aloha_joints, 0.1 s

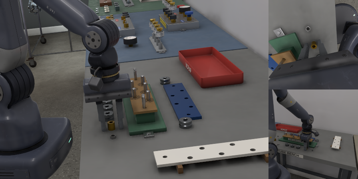R joints 13 13 115 0 52 -119, 353 -68 12, 1 0 -100, -96 -27 -1, 31. Torso joints 399. Base. Camera 620 -1034 454, -19 92 -34, 98 17 -9
[0.231, 0.226, 2.007, 0.003, 0.902, -2.073, 0.28, 0.399, 0.000, 0.000, 0.000]

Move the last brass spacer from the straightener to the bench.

[0.234, 0.226, 2.011, 0.002, 0.898, -2.076, 0.29, 0.399, 0.000, 0.000, 0.000]
